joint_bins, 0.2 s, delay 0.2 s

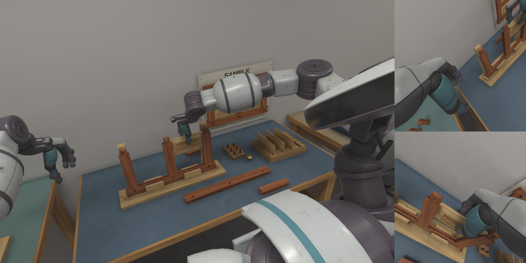R joints 131 15 -104 88 67 -71 78, 823 121 1038, -1 -2 -100, 100 2 -1, 8, tips 22 43 152, 33 72 154, 9 71 154. L joints 132 83 -90 89 98 -67 -12, 700 618 1135, 0 0 -100, -96 30 0, 61, tips 21 -17 153, 34 -99 155, 9 -99 154. Torso joints 430. Base. Camera -65 369 1610, 82 -28 -50, -37 -93 -9

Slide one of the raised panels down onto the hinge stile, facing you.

122 127 125 128 122 131 132 0 128 128 128 128 128 128 128 128 128 127 128 128 128 128 129 128 131 128 128 128 128 128 128 128 128 128 129 128 128 128
